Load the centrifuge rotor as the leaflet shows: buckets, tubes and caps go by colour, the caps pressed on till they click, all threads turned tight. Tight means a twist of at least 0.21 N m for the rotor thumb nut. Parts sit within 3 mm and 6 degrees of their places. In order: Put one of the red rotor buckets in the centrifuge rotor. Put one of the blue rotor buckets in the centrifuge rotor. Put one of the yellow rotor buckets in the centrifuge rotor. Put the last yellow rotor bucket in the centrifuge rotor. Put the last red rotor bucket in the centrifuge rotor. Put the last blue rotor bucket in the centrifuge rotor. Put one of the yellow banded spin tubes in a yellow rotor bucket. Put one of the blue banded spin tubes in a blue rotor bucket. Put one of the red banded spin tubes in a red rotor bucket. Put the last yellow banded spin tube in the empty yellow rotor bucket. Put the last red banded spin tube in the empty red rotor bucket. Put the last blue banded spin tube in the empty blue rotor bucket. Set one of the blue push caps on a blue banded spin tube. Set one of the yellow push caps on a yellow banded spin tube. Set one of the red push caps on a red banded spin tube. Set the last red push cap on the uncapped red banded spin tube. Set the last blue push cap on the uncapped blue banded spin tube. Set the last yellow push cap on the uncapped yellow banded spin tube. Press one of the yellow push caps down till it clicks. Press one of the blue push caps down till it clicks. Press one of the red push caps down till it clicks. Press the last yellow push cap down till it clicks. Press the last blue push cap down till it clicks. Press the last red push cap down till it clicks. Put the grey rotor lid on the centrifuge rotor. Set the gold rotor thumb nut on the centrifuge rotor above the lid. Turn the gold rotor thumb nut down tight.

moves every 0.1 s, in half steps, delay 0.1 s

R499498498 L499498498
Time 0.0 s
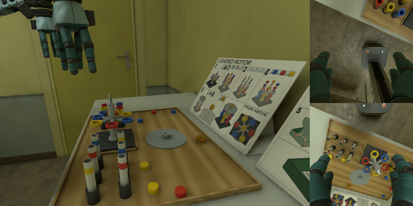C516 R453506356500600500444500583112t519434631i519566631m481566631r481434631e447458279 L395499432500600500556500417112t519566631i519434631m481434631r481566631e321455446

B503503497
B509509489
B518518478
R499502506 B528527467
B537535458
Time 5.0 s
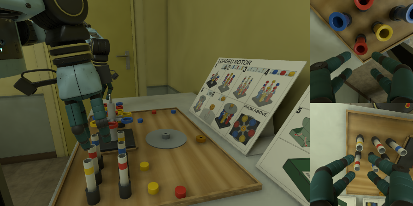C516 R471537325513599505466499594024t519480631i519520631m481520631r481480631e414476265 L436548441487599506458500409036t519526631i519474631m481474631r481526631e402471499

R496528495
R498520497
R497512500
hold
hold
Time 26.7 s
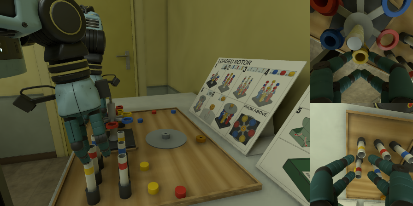C516 R470543324513599505466500594024t519480631i519520631m481520631r481480631e412477264 L450546371489599492568501426023t519518631i519478631m481494628r481505628e429467443

L498500501500496500500t500501500i500499500m500499500r500501500
L498498501500496500500t500503500i500496500m500497500r500503500
L498484501t500505500i500495500m500495500r500505500
L495468504498496501500t500509500i500491500m500486502r500515502
L486446518495496504500t500507500i500494500m500485503r500516503
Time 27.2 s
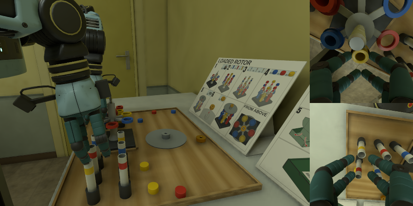C516 R470543324513599505466500594024t519480631i519520631m481520631r481480631e412477264 L450546371489599492569502428030t519521631i519475631m481491628r481508628e429466443

L476432538492494506500t500504500i500500499m500486503r500514503
L469434568487492510500i500503500r500509502e483462593
L463448593484488515500t500499500
L471470612479484518500i500502500m500497500r500503500
L486490621478482521500
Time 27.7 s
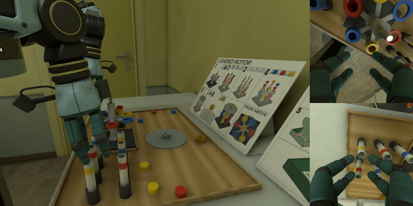C516 R470543324513599505466500594024t519480631i519520631m481520631r481480631e412477264 L446535379485598485572500431039t519527631i519472631m481475631r481525631e427460456

L510508620476482521500
L532522616476484521500
L552536606476484521500
L565546596478486517500
L566554578482488513500
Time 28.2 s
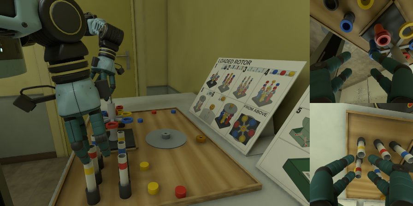C516 R470543324513599505466500594024t519480631i519520631m481520631r481480631e412477264 L449535402475591466580500440037t519527631i519473631m481473631r481526631e419467481

L559558558486490508500
L539552536491492504500
L522542519
L509524508
hold
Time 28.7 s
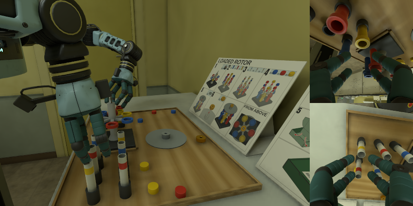C516 R470543324513599505466500594024t519480631i519520631m481520631r481480631e412477264 L460546413471585455584500446037t519527631i519473631m481473631r481526631e417478483

L498504501
L498500501500500500500
hold
hold
hold
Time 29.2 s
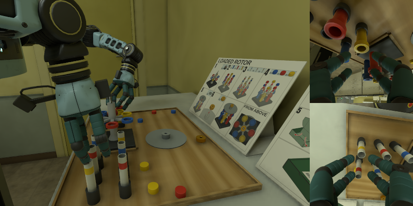C516 R470543324513599505466500594024t519480631i519520631m481520631r481480631e412477264 L460548413471585455584500446037t519527631i519473631m481473631r481526631e418479483

L498502501500498500500
L498508501502496499500
L498518501
L498524501
L498524501
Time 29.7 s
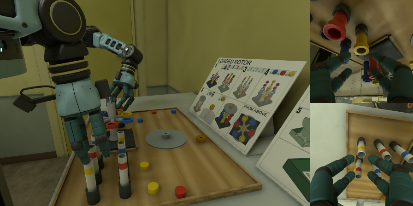C516 R470543324513599505466500594024t519480631i519520631m481520631r481480631e412477264 L461549413472585455585500448037t519527631i519473631m481473631r481526631e418479483

L497518502t500493500i500506500m500506500r500494500
L496512501500502500500t500487500i500512500m500512500r500488500
Lt500487500i500512500m500512500r500488500
Lt500498499i500506500r500492500
L497500502500502500500t500495497i500509497m500504498r500496498
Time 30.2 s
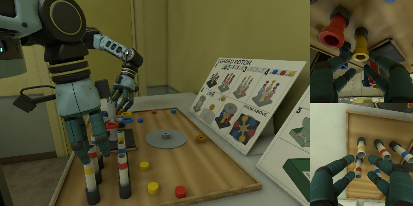C516 R470543324513599505466500594024t519480631i519520631m481520631r481480631e412477264 L461552413472585455585500447026t519519633i519477632m481483631r481516631e418481482

Lt500491495i500517493m500508495r500491495
L498500501t500486494i500521491m500513493r500487493
hold
Lt500485495i500522491r500492496
L498490501m500505498r500495498
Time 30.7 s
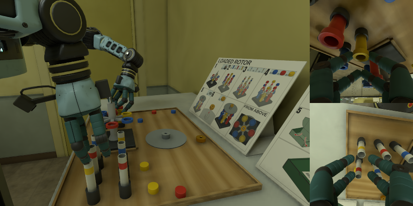C516 R470543324513599505466500594024t519480631i519520631m481520631r481480631e412477264 L461553413472585456584500446024t519519630i519479631m481493626r481506626e418481482

L498476501
L498450501
Re504500502 L497420500e496458508
L504400485500504500500e504454495
L514394462500512500500e519456468
